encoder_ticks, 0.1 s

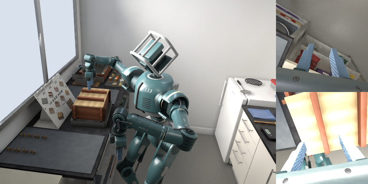R joints 90 100 -67 124 -77 109 62, 276 -433 1095, 0 -1 -100, -58 -81 1, 70. L joints 96 59 -79 101 96 -105 21, 448 302 1087, 0 0 -100, 37 93 0, 34. Torso joints 418. Base. Camera 888 1045 1838, -52 -73 -44, -83 55 6
3073,3186,1285,3457,1170,3292,2750,70,3138,2722,1149,3200,3144,852,2291,34,418,0,0,2048

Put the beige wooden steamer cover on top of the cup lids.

done
